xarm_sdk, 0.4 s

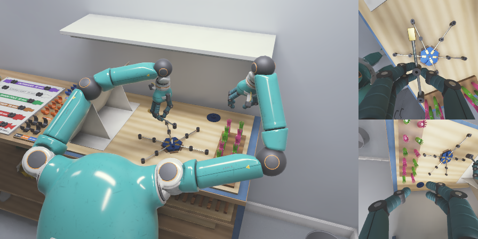R 398 -450 330, 39 21 -90, -4 98 20, 31, tips 0 -24 146, 12 24 147, -12 23 147. L 439 -132 211, 0 6 -100, 75 -66 -4, 5, tips 0 12 145, 12 -13 146, -12 -9 146. Base. Camera -571 -348 975, 79 11 -60, 14 -99 0
right.set_servo_cartesian([398.0, -450.4, 329.8, 167.2, 22.8, 177.6])
right.set_gripper_position(207)
right.move_thumb(0.0, -24.3, 145.9)
right.move_index(11.5, 23.6, 146.6)
right.move_middle(-11.5, 23.2, 146.5)
left.set_servo_cartesian([438.8, -132.1, 211.3, -178.0, -2.6, 48.4])
left.set_gripper_position(34)
left.move_thumb(0.0, 11.5, 144.5)
left.move_index(11.5, -12.6, 146.2)
left.move_middle(-11.5, -8.7, 146.2)
base.move(0.0, 0.0, 0.0)

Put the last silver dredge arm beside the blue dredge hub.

right.set_servo_cartesian([398.0, -450.2, 329.9, 167.2, 22.8, 177.6])
right.set_gripper_position(208)
right.move_index(11.5, 23.7, 146.5)
right.move_middle(-11.5, 23.3, 146.5)
left.set_servo_cartesian([400.1, -185.3, 121.3, -177.3, -0.4, 24.9])
left.set_gripper_position(0)
left.move_thumb(0.0, -7.6, 134.5)
left.move_index(11.5, 5.7, 137.9)
left.move_middle(-11.5, 6.2, 139.3)
